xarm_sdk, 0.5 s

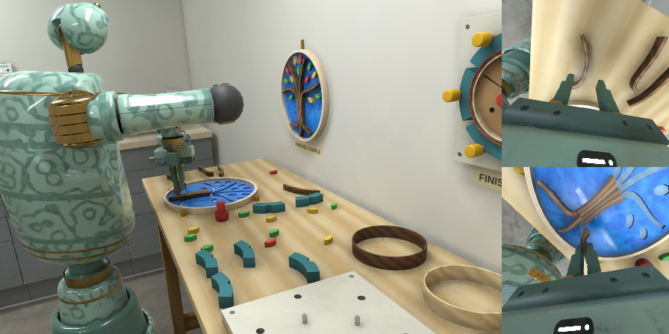R 296 5 69, 0 -1 -100, 91 -41 0, 8. L 342 281 63, 0 0 -100, 99 12 0, 42. Base. Camera 113 -1134 416, 33 91 -26, 93 -36 -8
right.set_servo_cartesian([296.0, 5.5, 69.0, 179.7, 0.5, 65.9])
right.set_gripper_position(60)
left.set_servo_cartesian([341.8, 280.5, 62.9, 179.9, 0.2, 97.1])
left.set_gripper_position(328)
base.move(0.0, 0.0, 0.0)

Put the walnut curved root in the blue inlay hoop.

right.set_servo_cartesian([295.3, 10.9, 51.7, 179.9, 0.0, 67.3])
right.set_gripper_position(0)
left.set_servo_cartesian([341.3, 286.7, 48.6, 179.5, 0.1, 100.0])
base.move(0.0, -0.1, 0.0)
